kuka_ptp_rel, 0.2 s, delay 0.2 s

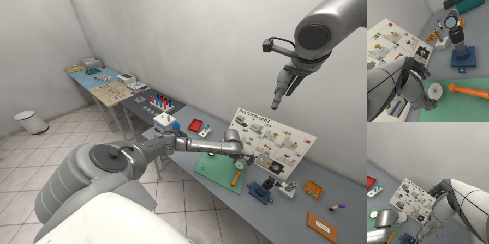R joints 103 34 -61 85 -110 96 -110, 618 55 530, 0 0 -100, 100 0 0, 104, tips 9 -10 133, 25 112 135, 7 113 135, -11 113 131. L joints 41 30 -55 91 44 -54 10, 662 50 67, 0 0 -100, -65 76 0, 66, tips 12 -9 133, 26 -92 135, 7 -92 135, -11 -43 71. Torso joints 885. Base. Camera 122 56 742, 58 49 -65, 65 -76 0

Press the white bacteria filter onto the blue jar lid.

; hold
